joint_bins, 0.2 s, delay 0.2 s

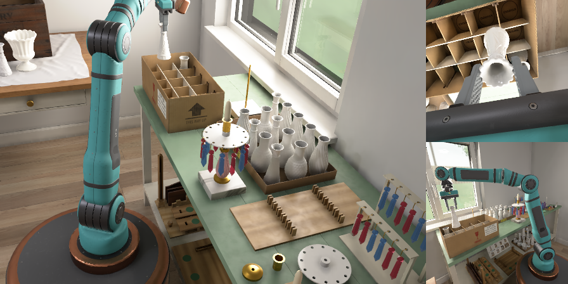R joints -45 11 73 0 96 56, 556 497 329, 0 -1 -100, 19 98 0, 42. Base. Camera -269 -1169 962, 47 69 -55, 85 -53 6

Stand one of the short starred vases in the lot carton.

126 129 129 128 126 130 74 128 128 128
